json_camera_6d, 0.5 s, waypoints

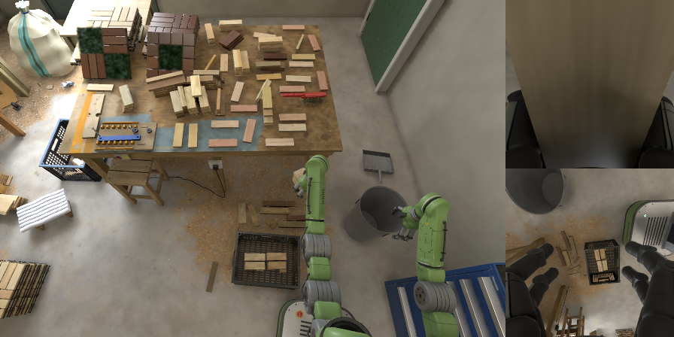R 637 248 1185, -2 45 89, -18 87 -45, 90, tips 18 -53 147, 18 53 147, -18 53 147, -18 -53 147. L 249 106 1286, -2 45 89, -90 37 -21, 43, tips 18 29 145, 18 -30 146, -18 -31 146, -18 29 146. Base. Camera 2091, 2 -45 -89
{"right": {"position": [0.637, 0.248, 1.185], "rotation": [0.984, 0.168, -0.065, -0.179, 0.875, -0.450], "gripper": 0.090, "thumb": [0.018, -0.053, 0.147], "index": [0.018, 0.053, 0.147], "middle": [-0.018, 0.053, 0.147], "ring": [-0.018, -0.053, 0.147]}, "left": {"position": [0.249, 0.106, 1.286], "rotation": [0.426, 0.810, -0.403, -0.905, 0.374, -0.205], "gripper": 0.043, "thumb": [0.018, 0.029, 0.145], "index": [0.018, -0.030, 0.146], "middle": [-0.018, -0.031, 0.146], "ring": [-0.018, 0.029, 0.146]}, "base": [0.000, 0.000, 0.000]}

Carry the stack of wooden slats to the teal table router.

{"right": {"position": [0.637, 0.247, 1.184], "rotation": [0.984, 0.170, -0.062, -0.180, 0.875, -0.450], "gripper": 0.090, "thumb": [0.018, -0.054, 0.147], "index": [0.018, 0.053, 0.147], "middle": [-0.018, 0.053, 0.147], "ring": [-0.018, -0.053, 0.147]}, "left": {"position": [0.249, 0.105, 1.285], "rotation": [0.425, 0.810, -0.405, -0.905, 0.373, -0.205], "gripper": 0.029, "thumb": [0.019, 0.001, 0.134], "index": [0.019, 0.007, 0.132], "middle": [-0.017, 0.008, 0.130], "ring": [-0.017, -0.006, 0.131]}, "base": [-0.006, 0.021, -0.004]}
